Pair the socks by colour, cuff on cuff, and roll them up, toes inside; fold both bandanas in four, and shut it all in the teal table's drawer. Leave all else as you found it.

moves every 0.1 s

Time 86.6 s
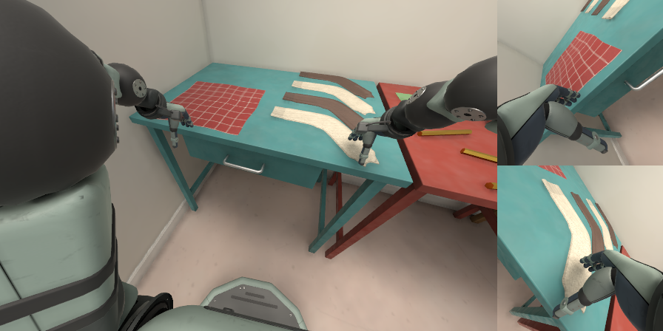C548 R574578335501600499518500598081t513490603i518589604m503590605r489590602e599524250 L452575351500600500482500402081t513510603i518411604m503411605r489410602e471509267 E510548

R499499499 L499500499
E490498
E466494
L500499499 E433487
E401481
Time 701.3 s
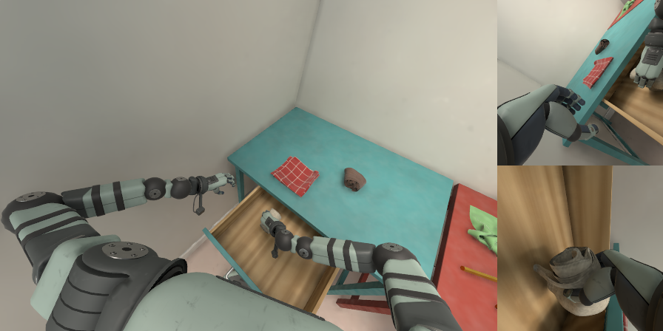C552 R527696318534584542422500563026t513517604i518556606m504556605r489552603e590619264 L477651338528594519423534446040t513487604i518434605m503434606r489434603e386588285 E518552

R514510491e504497500
R514510491
R515509491
R517509490
R519508490
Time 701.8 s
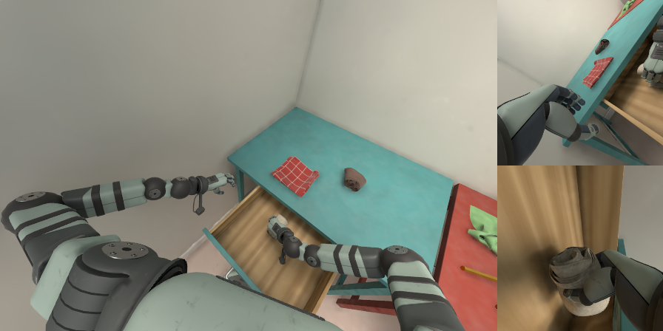C552 R535701313534584542422500563026t513517604i518556606m504556605r489552603e594618262 L477650338528594519423534446040t513487604i518434605m503434606r489434603e386588285 E518552

R518508489
R518508490
R518509490
R520508490500500499500e509501489
R521506489
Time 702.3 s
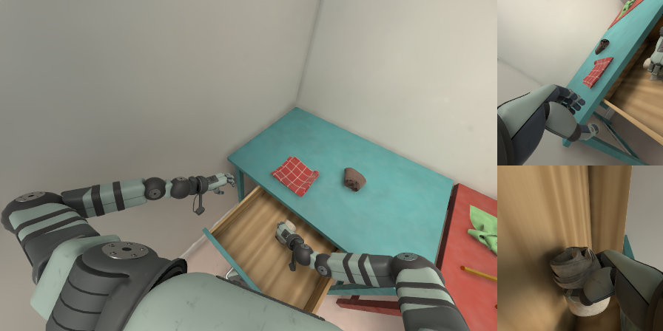C552 R544706309534584542422500563026t513517604i518556606m504556605r489552603e598617257 L476650338528594519423534446040t513487604i518434605m503434606r489434603e385588285 E518552

R522505489
R522505490
R521504494
R520501498501502500500
R519500500501503500500
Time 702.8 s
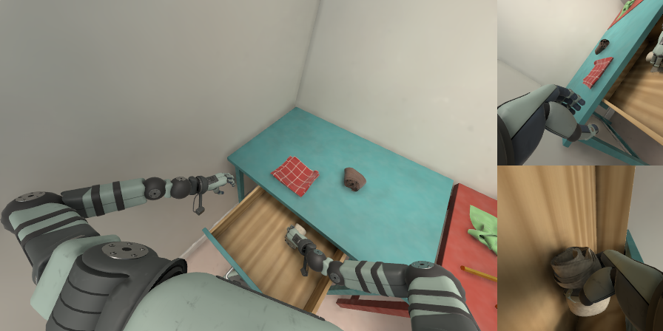C552 R556708305535584542423500564026t513517604i518556606m504556605r489552603e603615253 L476650338528594519423534446040t513487604i518434605m503434606r489434603e385588285 E518552

R519500500
R518500500500502499500e507497493
R518500499500503499500
R519500499501503500500
R517500500501502500500
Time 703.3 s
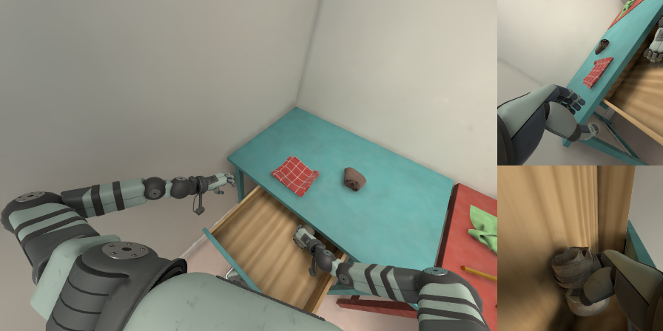C552 R565709305537583541426500567026t513517604i518556606m504556605r489552603e607613250 L476650338528594519423534446040t513487604i518434605m503434606r489434603e385588285 E518552

R510500500
hold
R501500499
hold
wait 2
R498498502
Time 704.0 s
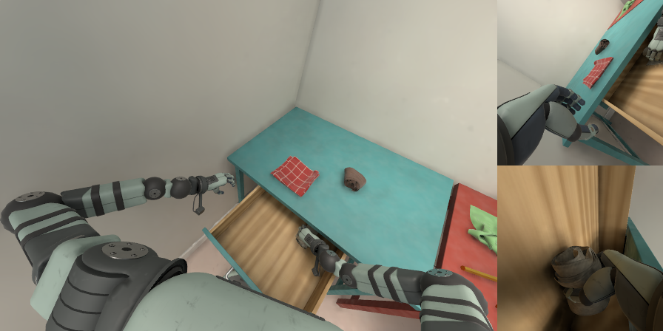C552 R569709305538583541427500568026t513517604i518556606m504556605r489552603e607613249 L476650338528594519423534446040t513487604i518434605m503434606r489434603e385588285 E518552

R496497504t499498501i500505501m500505501r500505501
R495497504t499487502i500517502m500517502r500517502
R495497504t499479500i500526500m500526500r500530500
Rt500480499i500523499m500523500
R499499500t500486498i500514498m500515499
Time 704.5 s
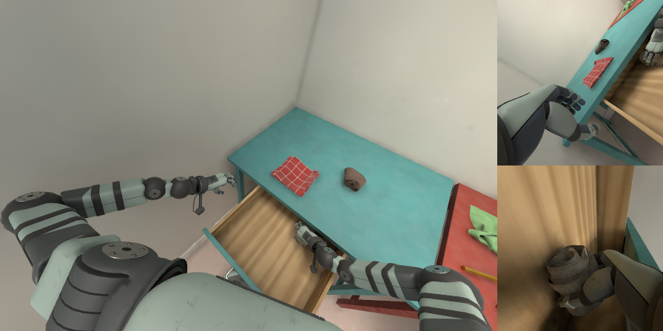C552 R567708307538583541427500568067t512500605i518579607m504578606r489577604e607612251 L476650338528594519423534446040t513487604i518434605m503434606r489434603e385588285 E518552

Rt500494499m500506499r500508498
hold
hold
hold
R500499498t500499500i500502500m500502500r500502500
R499498498t500496499i500505499m500506500r500505500
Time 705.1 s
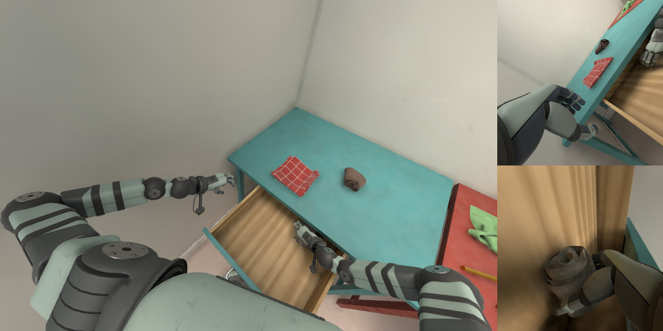C552 R567708307538583541427500568079t512493604i518585605m504585605r489585602e607612251 L476650338528594519423534446040t513487604i518434605m503434606r489434603e385588285 E518552

R499497498t501492497i500508497m500509498r500508498
R498496497t501490495i500510495m500511496r500510496
R494489493t499489494i500514492m500511494r500511494
R491481489t498488493i500514491m500511493r500511493
R490478488t500488492i500514491m500511492r500511493e508492493
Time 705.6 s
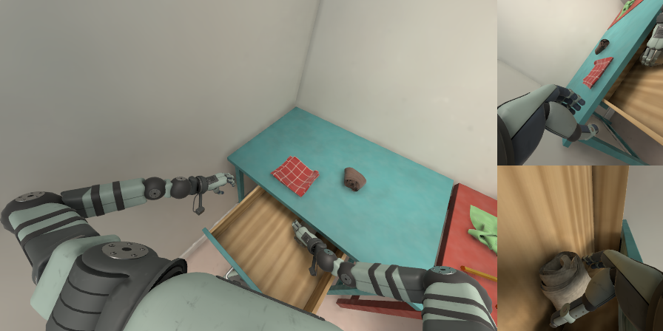C552 R565704305538583541427500568081t512482599i518596601m503598601r489598598e608610250 L476650338528594519423534446040t513487604i518434605m503434606r489434603e385588285 E518552

R490478487t501491493i500511491m500509493r500509494
R489479487i500505495r500506495
R489478487
R491474488i500500499
R492471488
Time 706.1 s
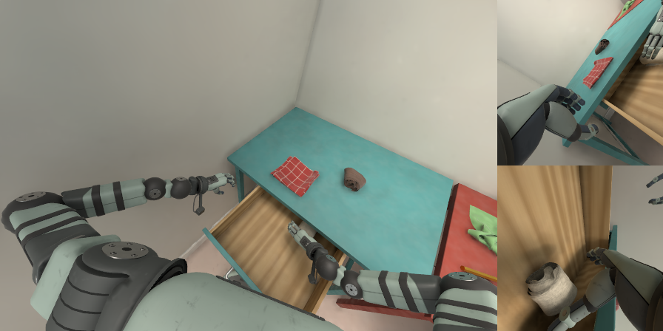C552 R558690298538583541427500568081t513471591i518607592m503608593r489609590e612606247 L476651338528594519423534446040t513487604i518434605m503434606r489434603e385588285 E518552

R492469487e508492491
R493471488e507494490
R496482492
R499494497
hold
